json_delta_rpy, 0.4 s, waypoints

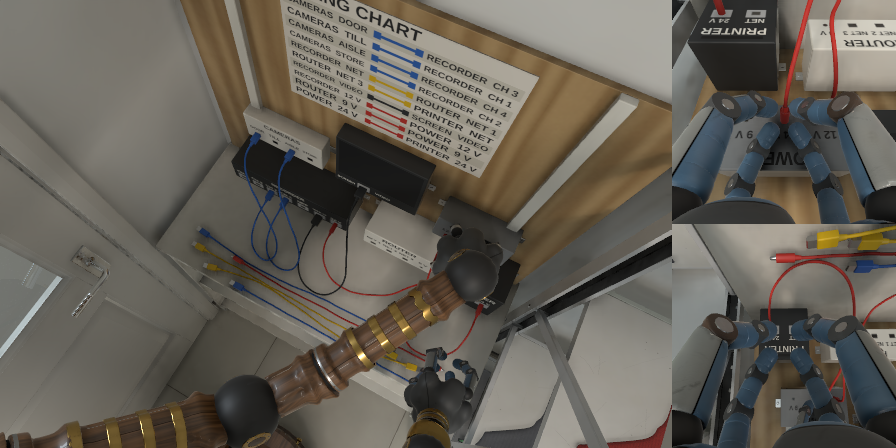R 624 -327 140, 69 0 -72, 51 70 49, 29, tips 0 -24 179, 24 0 179, 0 24 179, -24 0 179. L 837 -253 251, 47 0 -88, -63 70 -34, 23, tips 0 22 179, 23 0 179, 1 -20 178, -21 0 178. Base. Camera 409 -166 1264, 33 17 -93, 48 -88 0

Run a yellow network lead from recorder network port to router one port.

{"right": {"position": {"x": 0.3, "y": -0.1, "z": -0.1}, "thumb": {"thumb_x": 0.0, "thumb_y": -0.1, "thumb_z": 0.0}, "index": {"index_x": 0.1, "index_y": 0.0, "index_z": 0.0}, "middle": {"middle_x": 0.0, "middle_y": -0.5, "middle_z": 0.3}, "ring": {"ring_x": -0.4, "ring_y": 0.8, "ring_z": 0.0}}, "left": {"position": {"x": -93.0, "y": 36.1, "z": 21.5}, "rotation": {"roll": 0.4, "pitch": -12.3, "yaw": -0.4}, "grip": 0.19, "thumb": {"thumb_x": 0.0, "thumb_y": 5.1, "thumb_z": 0.0}, "index": {"index_x": 4.0, "index_y": 0.0, "index_z": 0.2}, "middle": {"middle_x": -0.8, "middle_y": -7.0, "middle_z": 1.1}, "ring": {"ring_x": -6.7, "ring_y": 0.0, "ring_z": 0.5}}}
